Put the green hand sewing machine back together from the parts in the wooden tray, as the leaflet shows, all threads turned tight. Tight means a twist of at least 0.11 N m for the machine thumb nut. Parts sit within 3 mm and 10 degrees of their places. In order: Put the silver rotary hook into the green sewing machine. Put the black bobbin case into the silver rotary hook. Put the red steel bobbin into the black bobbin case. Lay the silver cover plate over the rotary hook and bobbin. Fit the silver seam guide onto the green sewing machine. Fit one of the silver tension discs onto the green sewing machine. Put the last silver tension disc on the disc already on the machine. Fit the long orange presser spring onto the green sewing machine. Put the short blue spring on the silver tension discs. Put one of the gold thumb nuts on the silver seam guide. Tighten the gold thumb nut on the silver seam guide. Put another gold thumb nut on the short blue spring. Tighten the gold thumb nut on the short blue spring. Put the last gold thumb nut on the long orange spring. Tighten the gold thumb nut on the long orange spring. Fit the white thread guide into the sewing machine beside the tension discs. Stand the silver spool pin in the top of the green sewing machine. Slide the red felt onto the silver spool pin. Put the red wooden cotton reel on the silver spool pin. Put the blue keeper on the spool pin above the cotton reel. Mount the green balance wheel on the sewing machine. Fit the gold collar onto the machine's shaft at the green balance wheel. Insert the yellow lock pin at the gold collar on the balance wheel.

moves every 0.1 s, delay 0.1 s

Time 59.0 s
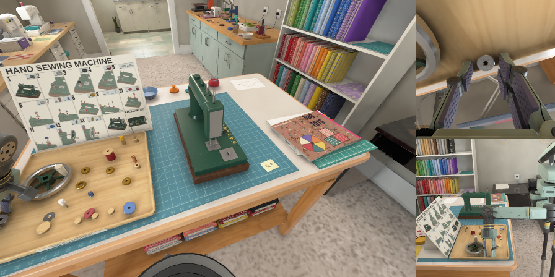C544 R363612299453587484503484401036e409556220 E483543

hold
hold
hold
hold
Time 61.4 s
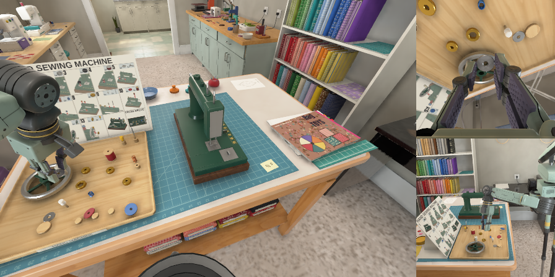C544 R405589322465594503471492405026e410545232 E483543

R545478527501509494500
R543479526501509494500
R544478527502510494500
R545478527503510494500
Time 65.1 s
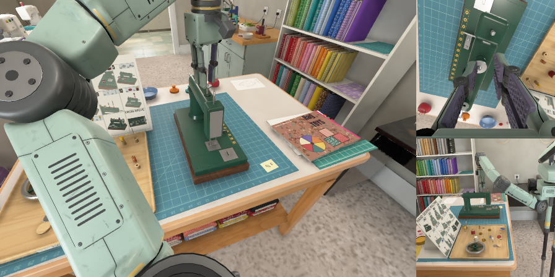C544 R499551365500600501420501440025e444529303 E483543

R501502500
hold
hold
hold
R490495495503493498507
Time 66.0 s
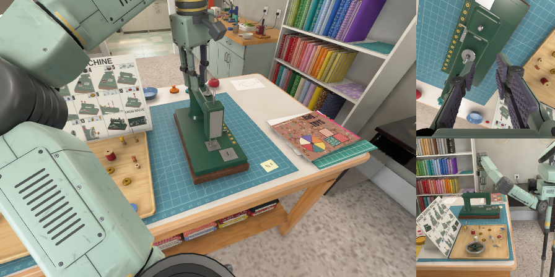C544 R488552360505599511437511423032e430531289 E483543

R456520479501471494500
R457520479497472495500e477507459
R457520480494472496500
R456520480492472497500
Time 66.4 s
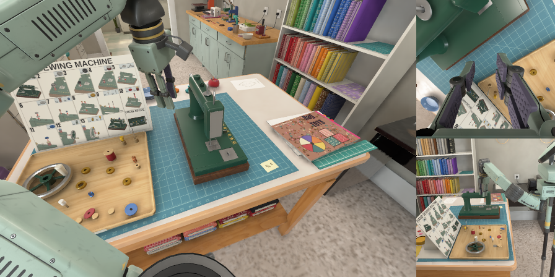C544 R468561351508599514478515404032e418535270 E483543

R455521479490472498500
R455521479489472499500
R457520480490472500500
R457520480490473501500
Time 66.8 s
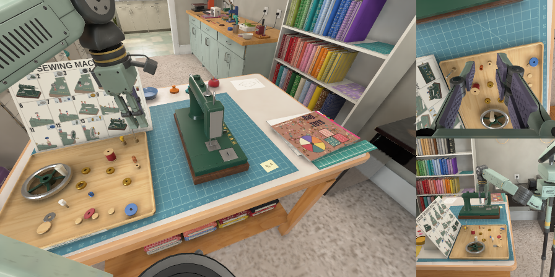C544 R449570342507600502521501402032e414537258 E483543

R457521479490473501500
R457522480490473501500e493512487
R457523480490474502500e493514490
R457524480489475502500
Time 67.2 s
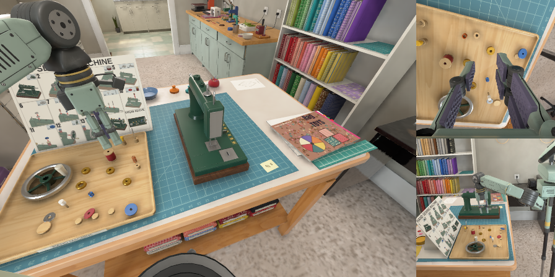C544 R429579333508599490559488420032e411541251 E483543

R458523480487475503500
R458523481486475504500
R458524482485475505500
R459524483483476505500e501499516
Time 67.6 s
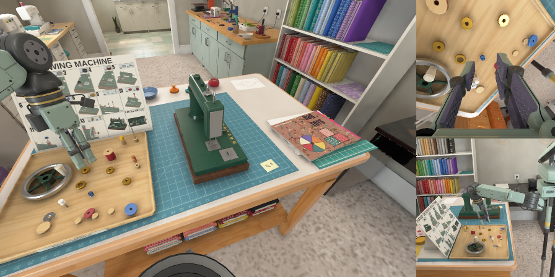C544 R410590324510596474585478453032e410542251 E483543

R459524483481477506500e501501523
R461524481479478508500e501504526
R465524479479480509500e504500526
R480515475486487507500e504494508
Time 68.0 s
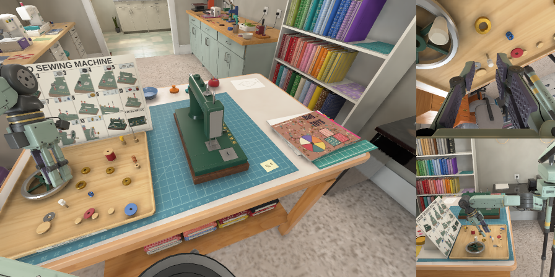C544 R392601316515586451597479493032e411543262 E483543

R496506471493494504500e502491487
R504501471e501490477
R506501477499500501500e499496476
R504500488e498501485
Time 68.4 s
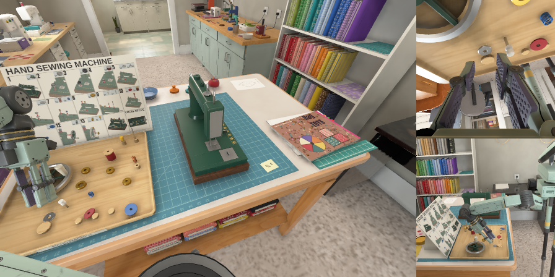C544 R390604304516581444599484504032e411540254 E483543

Re499502496
R500500500
hold
R500500500500500500506
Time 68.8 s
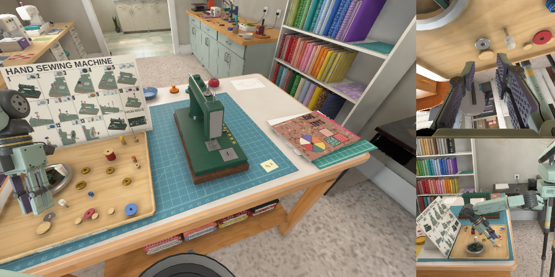C544 R391604302515581443599484504032e411541252 E483543

R500500500501500500500
hold
hold
hold
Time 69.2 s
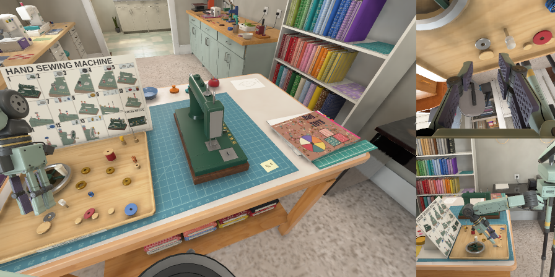C544 R391604302515581444599484504038e411541252 E483543

R494499505504496502500e498504497
R489498509508492505500e498504494
R489498509510489506500e498503489
R492498506510488507500e496507482
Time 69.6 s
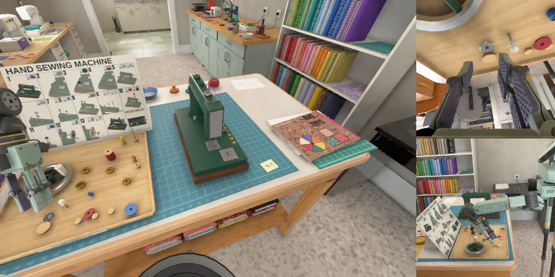C544 R388603304516586452599488511038e411542249 E483543

R497499502511488508500e497508474
R501500499512488508500e499506468
R504499496511488507500e499510466
R506499495511487507500e501510464
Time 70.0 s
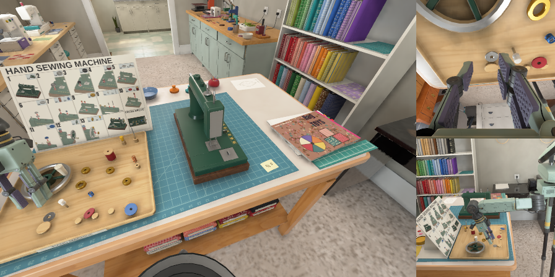C544 R387603305513595470596496528038e409546236 E483543

R507500494511487507500
R508500493512488507500
R508500493512488507500
R507500494510489506500
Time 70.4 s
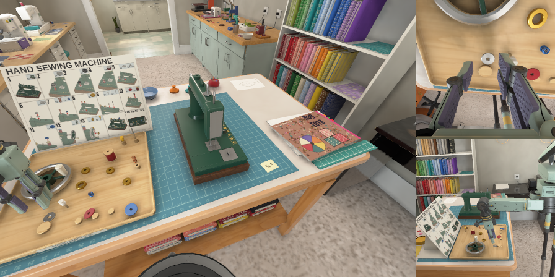C544 R390603302505599490589500546038e413546220 E483543

R505500496507492504500e507504478
R503500497505494503500e503508484
R501500498503497501500
hold
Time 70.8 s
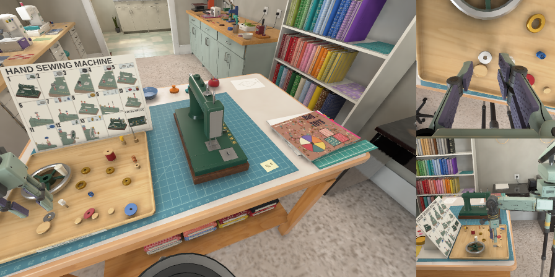C544 R392603301500600500583500556038e415548213 E483543

hold
hold
R500510500
R500520500
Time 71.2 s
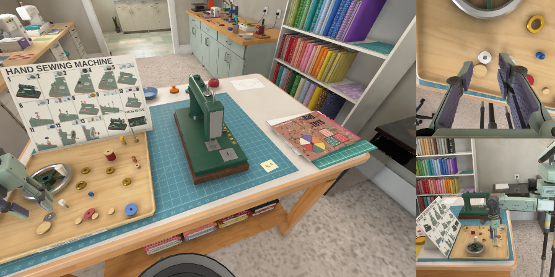C544 R392605301500600501583500556038e414549213 E483543

R500522500
R500519500
R500515499
R500512500
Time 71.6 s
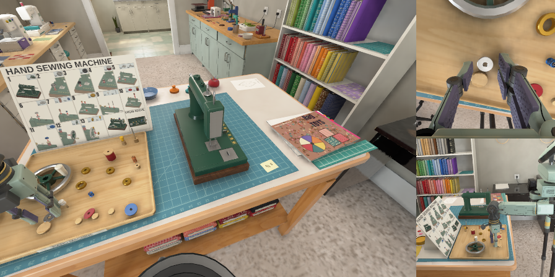C544 R392613300500600500583500556038e413552212 E483543

R500506500
hold
hold
R500501500500500500490
R500501500500500500490
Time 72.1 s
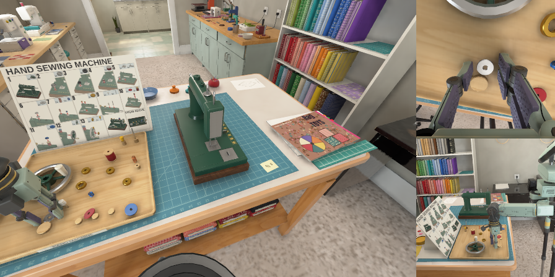C544 R392615300500600500583500556038e413553212 E483543

R500501500500500500490
R500501500500500500491
hold
hold
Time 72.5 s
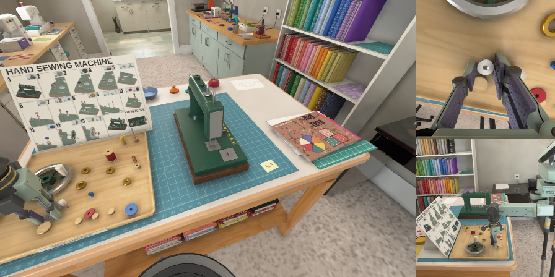C544 R392615301500600500583500556026e413553212 E483543

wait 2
R502488496
R508477492
R525483492
R542494496
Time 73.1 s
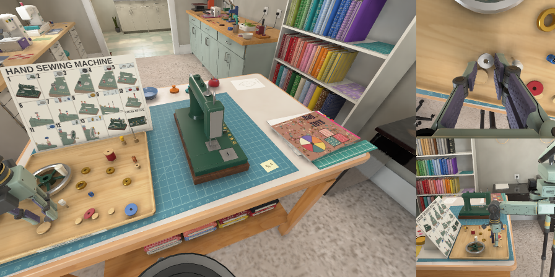C544 R395609298500600501583500556026e416549209 E483543

R549497507e500502499
R551495516e491510509
R554496515
R553500510
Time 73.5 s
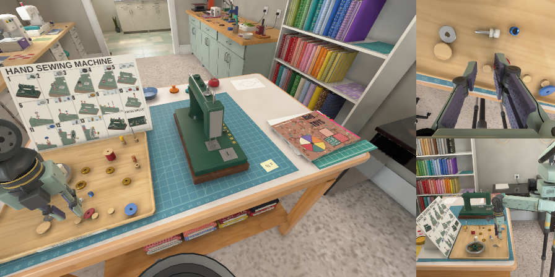C544 R417606301499600501583500556026e415549211 E483543

R541509506
R526517504
R512515502
R503508500
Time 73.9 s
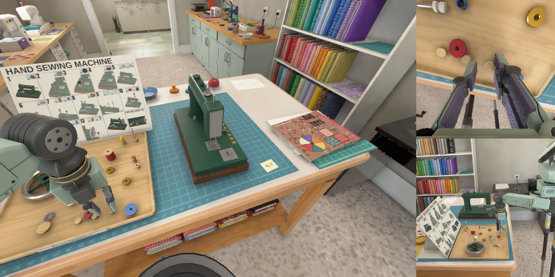C544 R432611303499600500583501556026e414549215 E483543

hold
R500501500
hold
hold
hold
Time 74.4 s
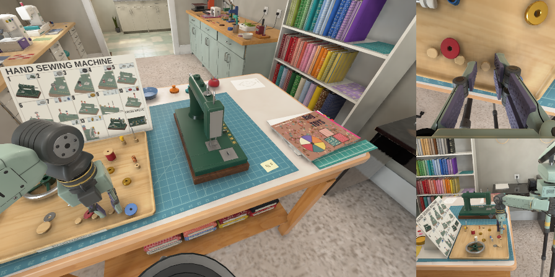C544 R432612303500600500583500556026e413549215 E483543

hold
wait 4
R487496499501502500512
R473493497501504500500
R464491496500505500500
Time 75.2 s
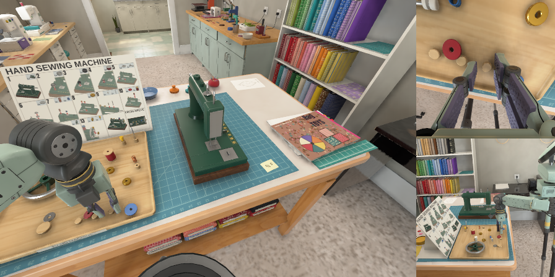C544 R428611303500600501584499554029e414550213 E483543

R458490495500506500500
R457488495500507500500
R458487495501507500500
R457489496501507500500
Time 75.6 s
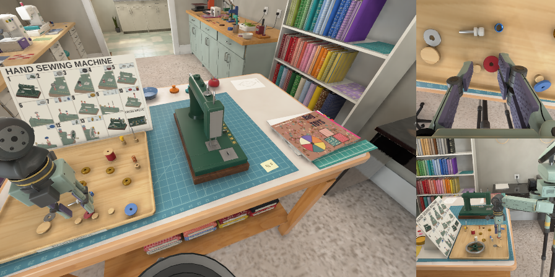C544 R410606301501600501589498546038e414553210 E483543

R458492496500506501500
R466499497499506501500
R476504499498505502500
R487504500
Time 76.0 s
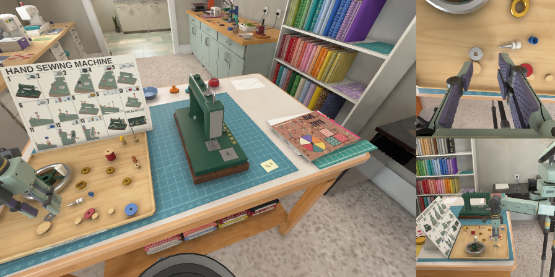C544 R394604300501600501593498537038e413555212 E483543

hold
hold
hold
R501512501500498500500
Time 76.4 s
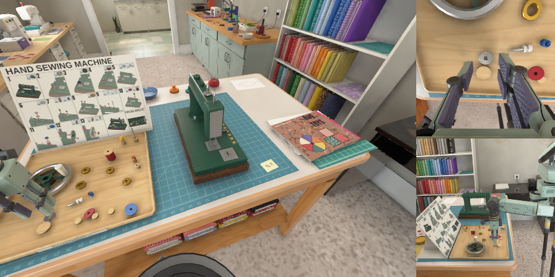C544 R392605300500600500593500536038e412555212 E483543

R501523501500496500500
R500523501
R499516500
R500508500
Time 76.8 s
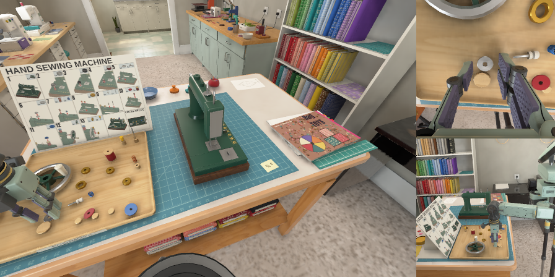C544 R392613300500600500592500539038e412559212 E483543

R500503500
hold
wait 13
R500501500500500500490
R500501500500500500490
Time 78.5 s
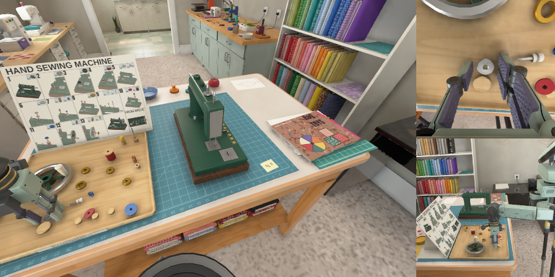C544 R392614300500600500592500539037e411559212 E483543

R500501500500500500490
R500501501500500500493
hold
R500501500
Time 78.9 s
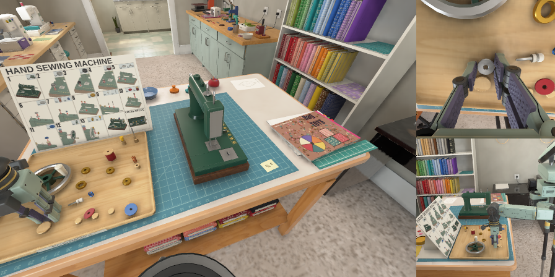C544 R392614300500600500592500539026e411559212 E483543

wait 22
R502489496
R506478492499500501500
R523484493
R541497498
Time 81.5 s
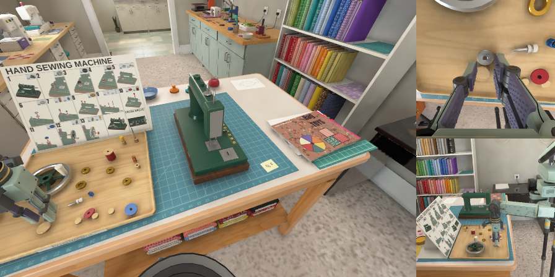C544 R397608298499600499592501539026e413555210 E483543

R550502505
R552499510501500499500
R553497512
R552498510
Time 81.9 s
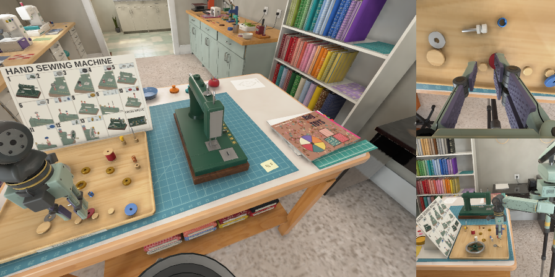C544 R420608301499600500592501539026e414552211 E483543

R541505508
R527511506
R514512503
R504508501
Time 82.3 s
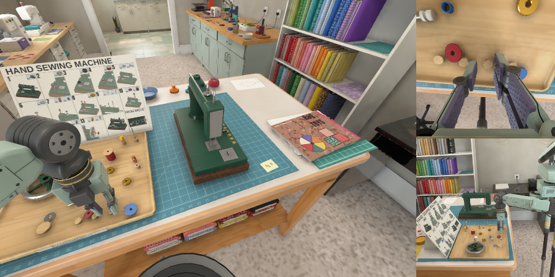C544 R432612303499600500592501539026e413550215 E483543

hold
hold
hold
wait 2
R488494500500498500513
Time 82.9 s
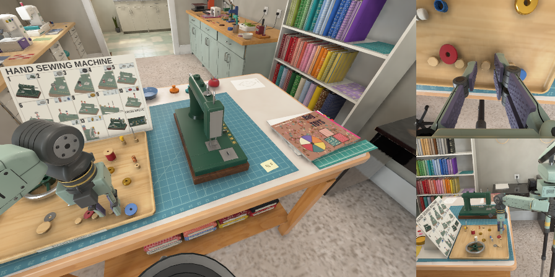C544 R432612303500600500592500539026e413551215 E483543

R474487499500496500500
R464485498500495500500
R458485497500494500500
R456486497500492500500
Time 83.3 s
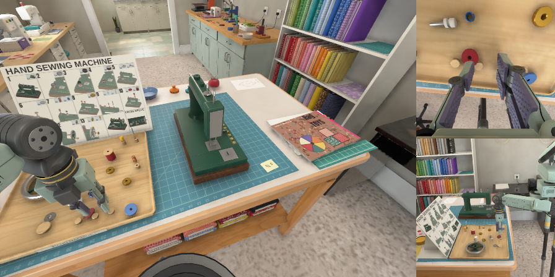C544 R420607303500600500589500545039e414550212 E483543

R456488498500492500500
R456493498500492500500
R458498498500493501500
R464504498500494501500
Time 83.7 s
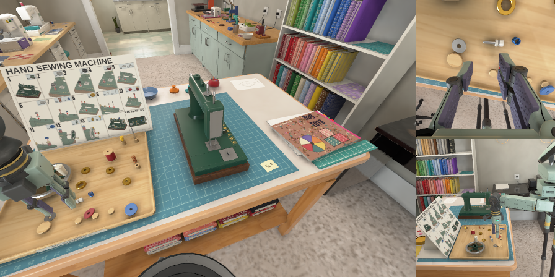C544 R400603302501600501583499555039e414551213 E483543

R475508498500496501500
R486506499500498501500
R496502500
hold
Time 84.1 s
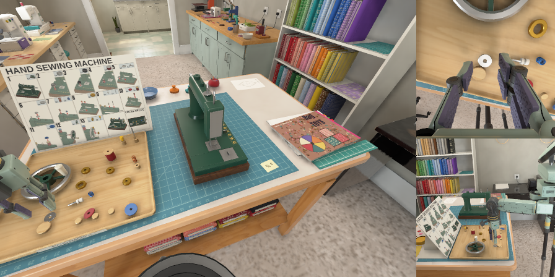C544 R391605301501600500580499560039e413552214 E483543

hold
R500507501500503500500
R500514502500505500500
R501517501
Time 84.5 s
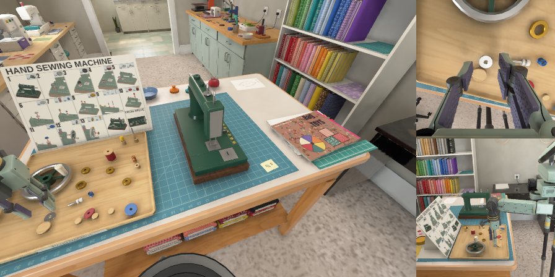C544 R391607302500600500582500557039e412554214 E483543

R500515500500501500500
R500513500
R500510500
R500506500
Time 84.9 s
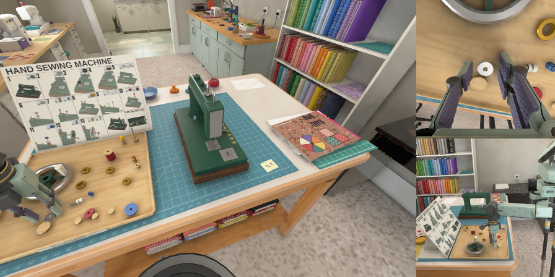C544 R391613302500600500583500556039e412556214 E483543

R500502500
hold
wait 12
R500501500500500500488
hold
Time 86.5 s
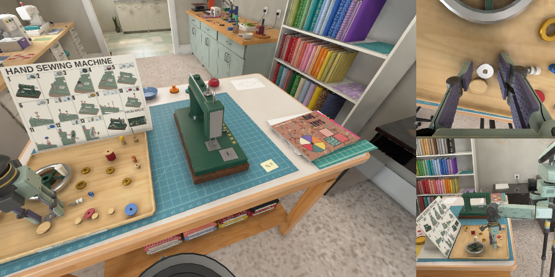C544 R391614302500600500583500556038e411557214 E483543

hold
hold
hold
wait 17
R500487500
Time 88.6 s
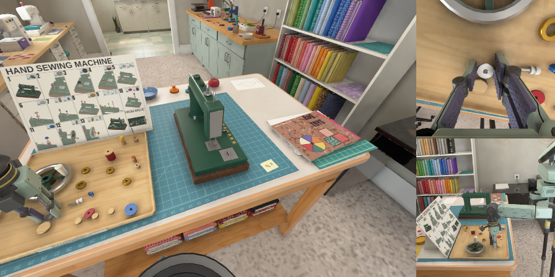C544 R391614302500600500583500556027e411557214 E483543

R502475500
R513471498500500501500
R525477498
R536489501e504493496
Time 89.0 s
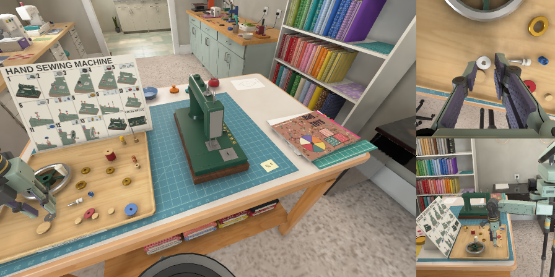C544 R395605301499600500583500556027e414551212 E483543

R543501505
R547506506
R547505506
R546506505
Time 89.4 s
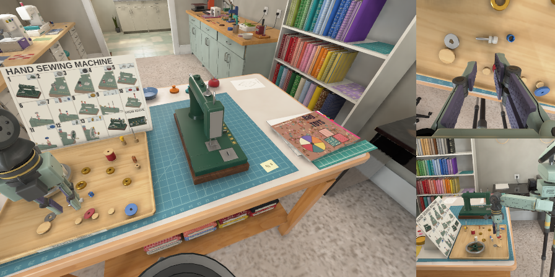C544 R414605303499600500583501556027e414549213 E483543

R543509505
R531513504
R519517503
R507514501
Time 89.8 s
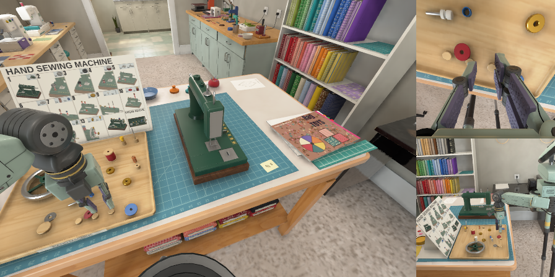C544 R431609305499600500583501555027e413548216 E483543

R502508500
R500504500
hold
hold
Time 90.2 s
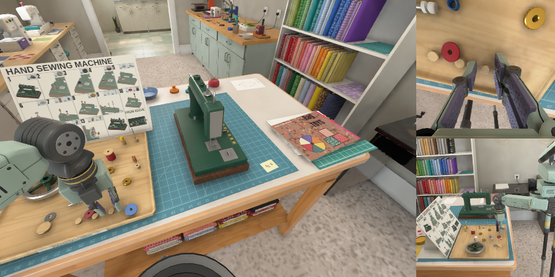C544 R432613305499600500583501556027e413549216 E483543

hold
R487495499500499499511
R474490497
R465488496500497500500
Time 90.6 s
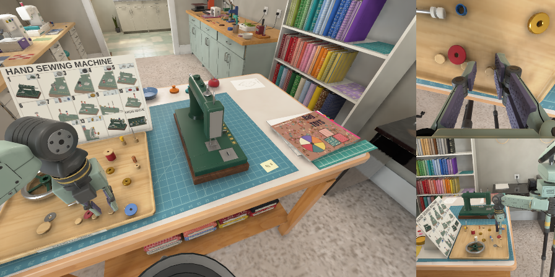C544 R426611304500600500583500556033e414549214 E483543

R459487496500496500500
R457486496500496500500
R456487495500496501500
R456491495500495501500
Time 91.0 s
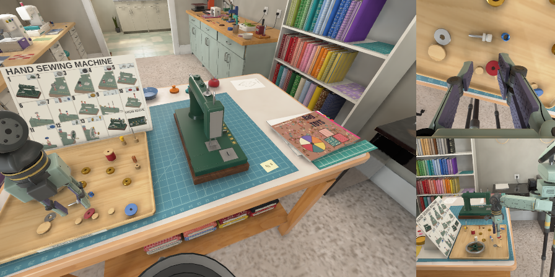C544 R407605303501600501579499561038e414549212 E483543

R459495496500495501500
R467502497500497501500
R475506498499498501500
R487506499
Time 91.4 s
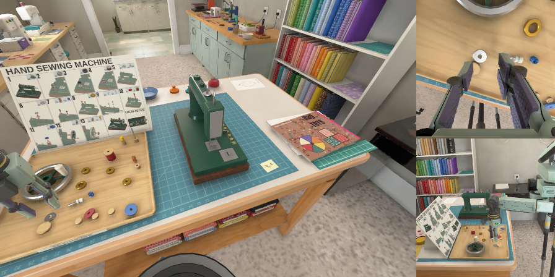C544 R392605301500600500575500566038e413551214 E483543

R496502500
hold
hold
R500507501500496500500
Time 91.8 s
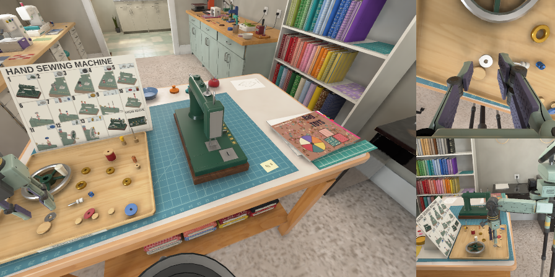C544 R391605301500600500575500566038e413551214 E483543

R499513501501493500500
R500516501
R500515500500498500500
R500514500
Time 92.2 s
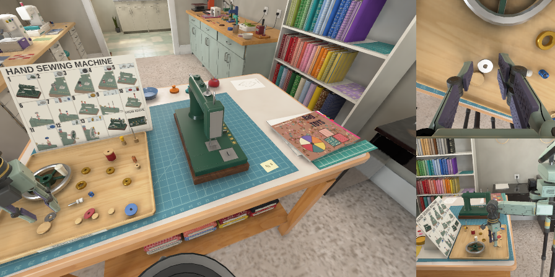C544 R391611302500600500571500571038e412553214 E483543

R500512501
R500507500
R500502500
hold
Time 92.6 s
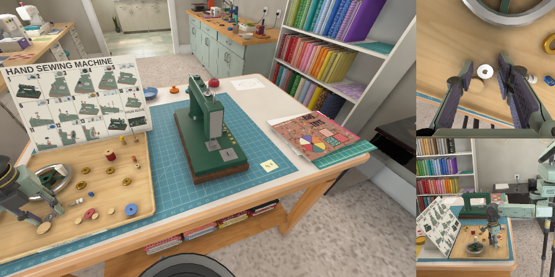C544 R391615302500600500570500571038e412555214 E483543

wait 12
R500501500500500500490
hold
R500501500500500500490
hold
hold
